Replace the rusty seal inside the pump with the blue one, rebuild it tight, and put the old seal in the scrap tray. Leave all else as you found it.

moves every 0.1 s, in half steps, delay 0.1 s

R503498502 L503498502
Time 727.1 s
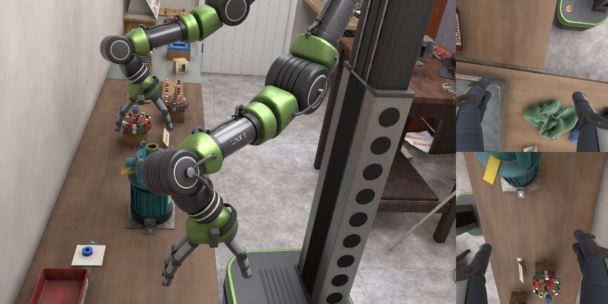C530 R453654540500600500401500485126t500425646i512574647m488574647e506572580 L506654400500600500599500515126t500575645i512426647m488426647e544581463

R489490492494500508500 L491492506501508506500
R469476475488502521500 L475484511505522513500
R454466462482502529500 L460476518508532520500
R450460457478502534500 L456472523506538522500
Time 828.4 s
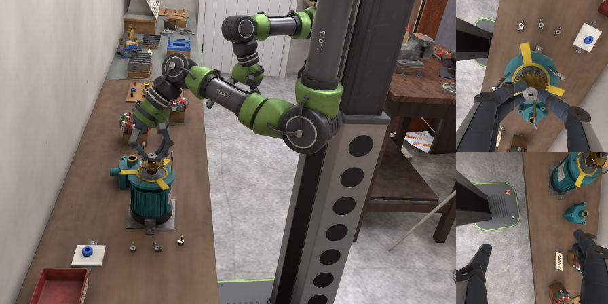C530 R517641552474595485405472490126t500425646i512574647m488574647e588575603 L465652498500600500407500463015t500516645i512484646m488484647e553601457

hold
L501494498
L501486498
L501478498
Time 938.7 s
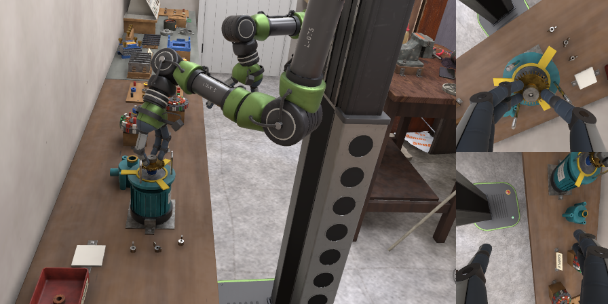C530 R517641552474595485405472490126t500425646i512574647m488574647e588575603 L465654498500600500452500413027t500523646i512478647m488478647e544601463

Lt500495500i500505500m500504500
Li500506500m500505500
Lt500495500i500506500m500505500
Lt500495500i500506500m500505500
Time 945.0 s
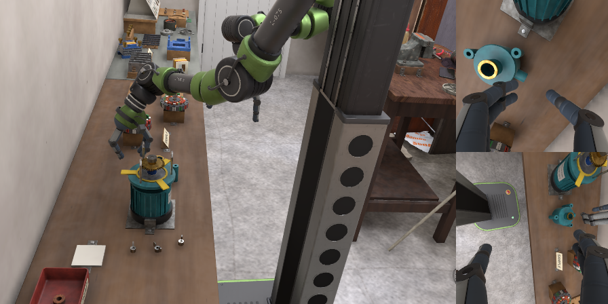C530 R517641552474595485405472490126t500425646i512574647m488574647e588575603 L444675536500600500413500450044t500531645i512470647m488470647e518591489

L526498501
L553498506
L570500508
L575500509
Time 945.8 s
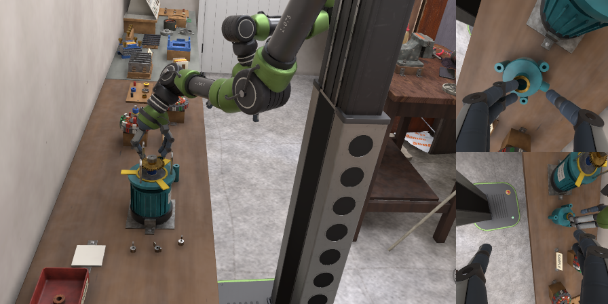C530 R517641552474595485405472490126t500425646i512574647m488574647e588575603 L461675539500600500413500450044t500531645i512470647m488470647e529595484

hold
hold
hold
L504516498
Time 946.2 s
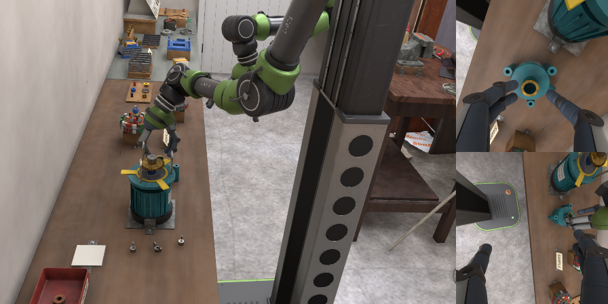C530 R517641552474595485405472490126t500425646i512574647m488574647e588575603 L464675540500600500413500450044t500531645i512470647m488470647e531596483

L506532499
L506536499
L503528500
L501514498
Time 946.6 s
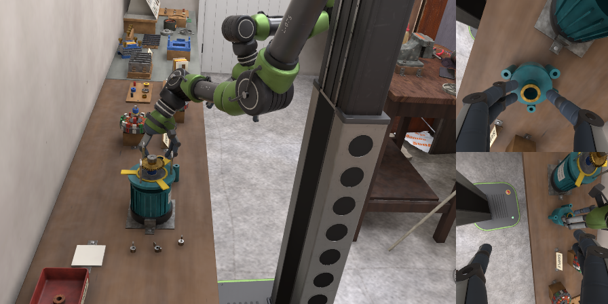C530 R517641552474595485405472490126t500425646i512574647m488574647e588575603 L464680540500600500413500450044t500531645i512470647m488470647e530596484

hold
hold
hold
Lt500495500i500505500m500505500
L501500498
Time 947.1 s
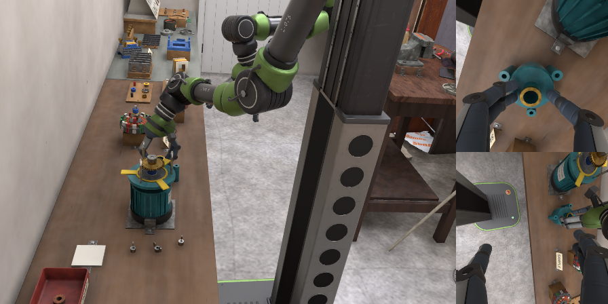C530 R517641552474595485405472490126t500425646i512574647m488574647e588575603 L464682540500600500413500450044t500531645i512470647m488470647e529595485

Li500505500m500505500
Lt500496500i500505500m500505500
Lt500496500i500505500m500505500
Lt500496500i500505500m500506500
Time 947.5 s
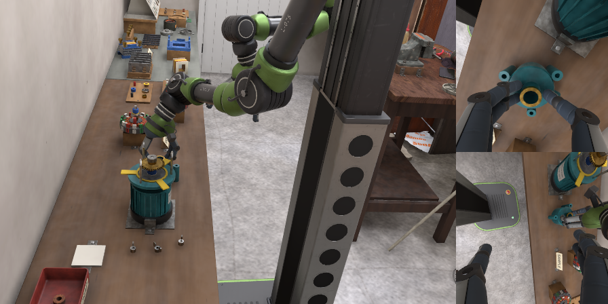C530 R517641552474595485405472490126t500425646i512574647m488574647e588575603 L464682540500600500413500450032t500525645i512477647m488476647e529595485

Lt500496500i500505500m500505500
Lt500496500i500505500m500501500
Lt500496499i500504499m500505499
Lt500484494i500512495m500514495
Lt500474488i500520491m500523491
Lt500479491i500516494m500518493
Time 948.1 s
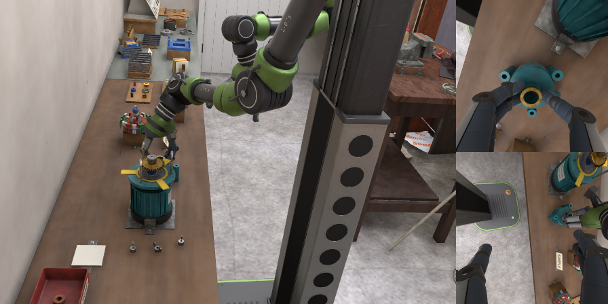C530 R517641552474595485405472490126t500425646i512574647m488574647e588575603 L464682540500600500413500450023t500521645i512482646m488480647e529595485

Lt500478490i500517493m500520492
Lt500475488i500520492m500522491
hold
Lt500474488i500521492m500523491
Li500521491
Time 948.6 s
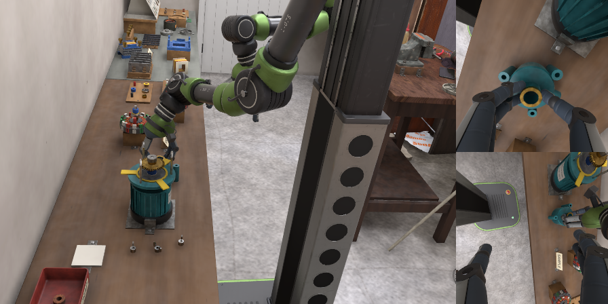C530 R517641552474595485405472490126t500425646i512574647m488574647e588575603 L464682540500600500413500450022t500520644i512482646m488481647e529595485

hold
Lt500473487i500522491m500524490
Lt500472486
Li500523490m500525489
hold
L501496498
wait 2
L504478498
L503458500
L500420500
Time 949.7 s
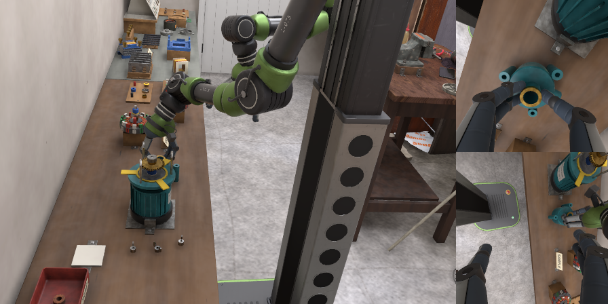C530 R517641552474595485405472490126t500425646i512574647m488574647e588575603 L465682539500600500413500450021t500520644i512482646m488481647e530595484

L500384500
L502366497
L501362498
L501362498
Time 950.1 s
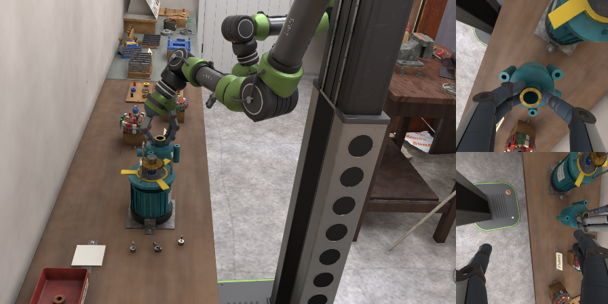C530 R517641552474595485405472490126t500425646i512574647m488574647e588575603 L464661540500600500413500450021t500520644i512482646m488481647e533597481

L501364498
L501366491500502500500
L502372480
L502386452
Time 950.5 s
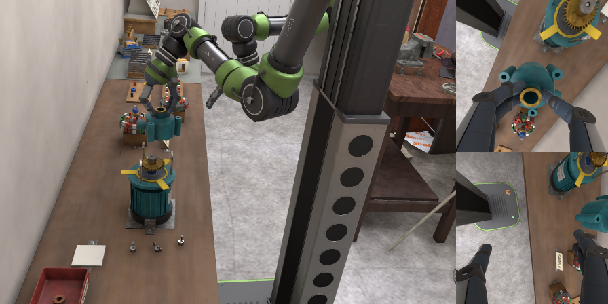C530 R517641552474595485405472490126t500425646i512574647m488574647e588575603 L464641539500600500413500451021t500520644i512482646m488481647e533597480

L503404426
L504436397
L504462380
L505482373
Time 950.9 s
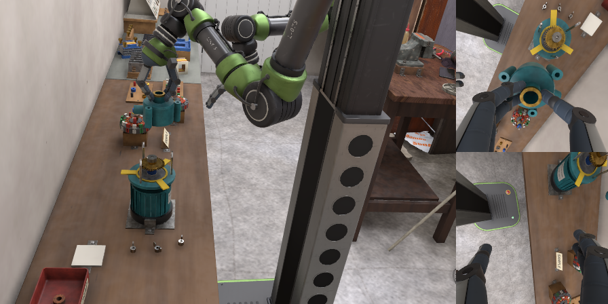C530 R517641552474595485405472490126t500425646i512574647m488574647e588575603 L465623525500600501413500451021t500520644i512482646m488481647e534598476

L505492373
L505506386499502502500
L504520405
L503528441
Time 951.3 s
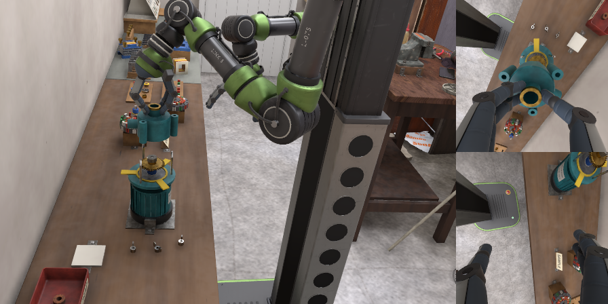C530 R517641552474595485405472490126t500425646i512574647m488574647e588575603 L465623503500600501412500452021t500520644i512482646m488481647e543600465

L501530474
L502520494
hold
hold
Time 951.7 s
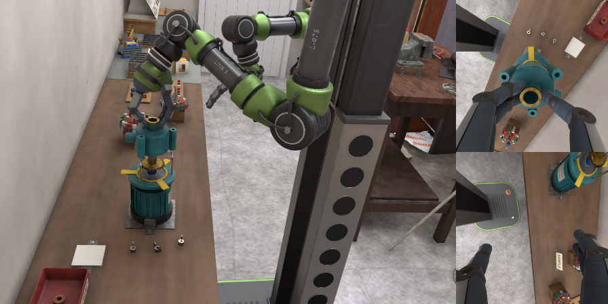C530 R517641552474595485405472490126t500425646i512574647m488574647e588575603 L465629498500600500412500452021t500520644i512482646m488481647e548601460

hold
hold
L502500501500502500500
L502504504
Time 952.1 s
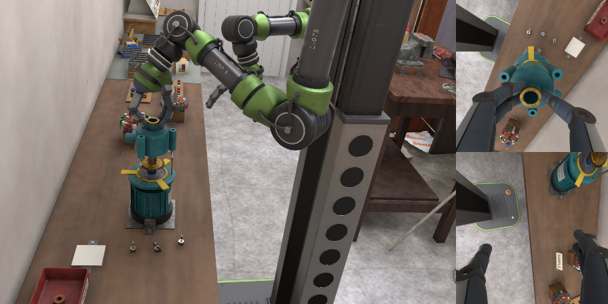C530 R517641552474595485405472490126t500425646i512574647m488574647e588575603 L465629498500600500412500452021t500520644i512482646m488481647e548601460

L502508504500502500500
L502508501500502500500
L501508498
L501506498
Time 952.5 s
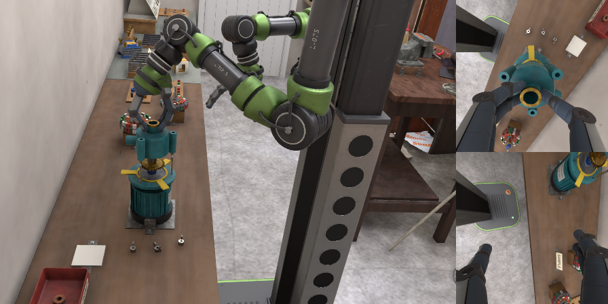C530 R517641552474595485405472490126t500425646i512574647m488574647e588575603 L465631498500600500412500453021t500520644i512482646m488481647e549601460

hold
L503498500
hold
hold
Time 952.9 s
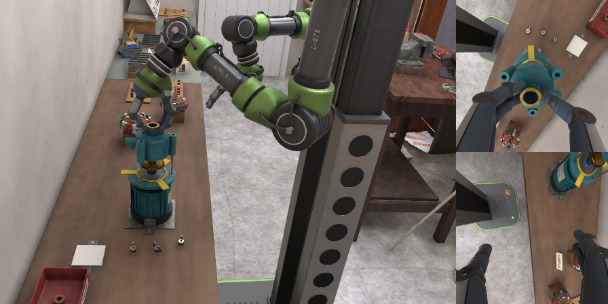C530 R517641552474595485405472490126t500425646i512574647m488574647e588575603 L465632498500600500411500453021t500520644i512482646m488481647e549601460

hold
L501512498
L501530498
L501544498
L502546501
